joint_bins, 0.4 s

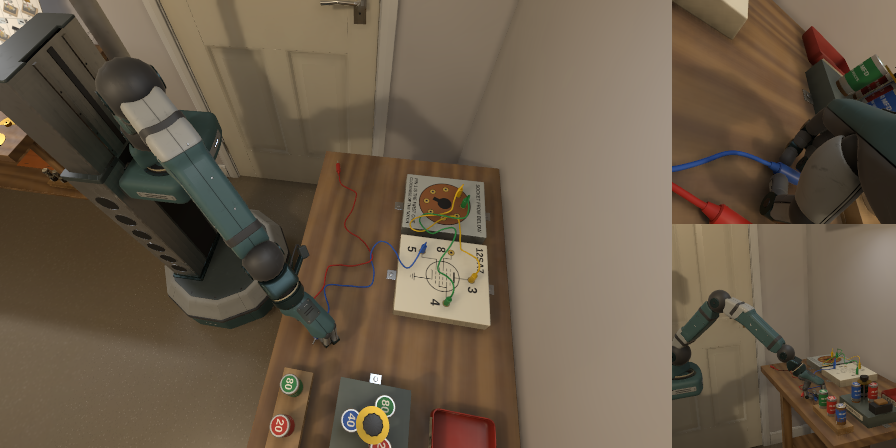R joints 38 39 95 7 -7, 571 -393 796, -1 -9 -100, 84 -54 4, 4, tips 17 31 106, 19 57 108, 7 44 74. Torso joints 491. Base. Camera 675 -560 1556, -13 50 -85, 98 17 -5

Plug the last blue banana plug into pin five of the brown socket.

128 127 128 129 128 0 129 139 122 130 119 121 128 128 126 128 128 128 128
